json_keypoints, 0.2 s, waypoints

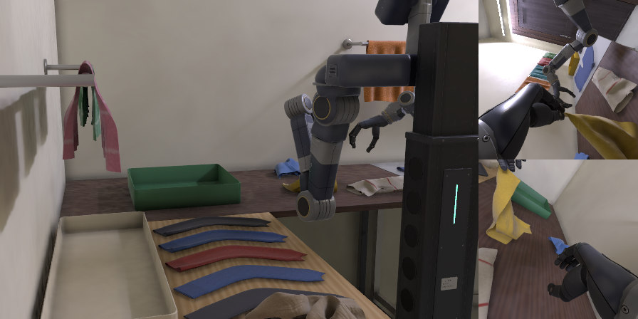R 551 -121 132, 11 24 -96, 40 88 26, 40, tips 15 19 124, 21 74 126, 4 74 126, -13 75 122, -28 77 109. L 377 79 217, 67 -32 -67, 1 91 -42, 0, tips 14 -44 125, 21 -56 127, 4 -47 126, -13 -47 121, -28 -49 109. Base. Camera -1263 833 468, 95 -25 -19, -25 -97 0
{"right": {"points": [537.4, -149.6, 248.2, 538.5, -147.3, 124.5, 562.6, -94.5, 140.3], "thumb": [14.8, 19.1, 124.4], "index": [21.1, 74.4, 125.6], "middle": [4.0, 74.1, 125.6], "ring": [-12.7, 75.2, 122.0], "little": [-27.7, 76.9, 108.9]}, "left": {"points": [297.2, 117.3, 298.1, 377.4, 88.5, 213.0, 377.2, 70.3, 221.4], "thumb": [14.2, -44.2, 125.2], "index": [20.9, -55.9, 127.0], "middle": [4.0, -46.7, 125.6], "ring": [-13.0, -47.3, 121.4], "little": [-27.7, -48.9, 109.3]}, "base": [0.0, 0.0, 0.000]}

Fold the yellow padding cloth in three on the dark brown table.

{"right": {"points": [537.7, -149.0, 248.6, 537.8, -146.7, 124.9, 562.4, -93.9, 140.5], "thumb": [14.8, 18.9, 124.4], "index": [21.1, 74.5, 125.5], "middle": [4.0, 74.2, 125.6], "ring": [-12.7, 75.3, 122.0], "little": [-28.0, 77.1, 108.9]}, "left": {"points": [294.9, 116.0, 314.6, 375.3, 87.0, 229.7, 375.0, 68.8, 238.1], "thumb": [16.5, -66.1, 117.0], "index": [19.8, -41.0, 121.5], "middle": [4.6, -41.7, 123.0], "ring": [-12.9, -47.8, 121.4], "little": [-27.9, -49.1, 109.2]}, "base": [0.4, 0.5, 0.000]}
